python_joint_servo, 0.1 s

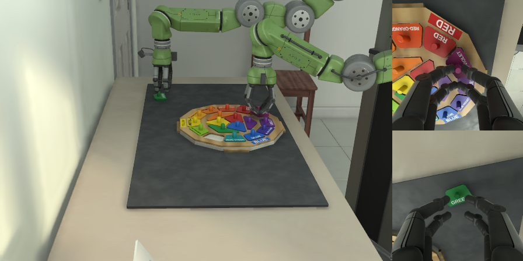R joints 27 45 38 8 144 111 -119, 616 -466 56, 0 0 -100, -56 -83 0, 27, tips 18 -21 147, 18 22 147, -18 21 147, -18 -21 147. L joints -43 3 55 57 115 154 131, 419 -120 60, 0 0 -100, -89 46 0, 8, tips 19 12 146, 18 -11 146, -18 -6 145, -18 5 145. Torso joints 652. Base. Camera 1261 1057 632, -42 -81 -42, -89 45 2
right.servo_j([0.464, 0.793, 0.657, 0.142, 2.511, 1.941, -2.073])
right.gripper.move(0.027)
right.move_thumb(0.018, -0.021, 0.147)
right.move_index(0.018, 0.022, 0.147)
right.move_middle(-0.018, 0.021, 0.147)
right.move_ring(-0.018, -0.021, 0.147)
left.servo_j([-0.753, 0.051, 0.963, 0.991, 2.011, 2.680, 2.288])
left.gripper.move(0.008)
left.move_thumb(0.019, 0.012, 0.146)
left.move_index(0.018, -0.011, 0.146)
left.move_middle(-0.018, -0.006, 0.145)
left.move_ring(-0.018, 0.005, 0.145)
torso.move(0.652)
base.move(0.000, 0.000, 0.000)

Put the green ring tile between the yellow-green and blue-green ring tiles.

right.servo_j([0.462, 0.780, 0.674, 0.142, 2.507, 1.948, -2.075])
right.move_index(0.018, 0.021, 0.147)
right.move_middle(-0.018, 0.021, 0.146)
left.servo_j([-0.753, 0.051, 0.964, 0.991, 2.010, 2.681, 2.287])
left.gripper.move(0.000)
left.move_thumb(0.019, 0.003, 0.142)
left.move_index(0.018, 0.001, 0.141)
left.move_middle(-0.018, 0.005, 0.140)
left.move_ring(-0.018, -0.005, 0.140)
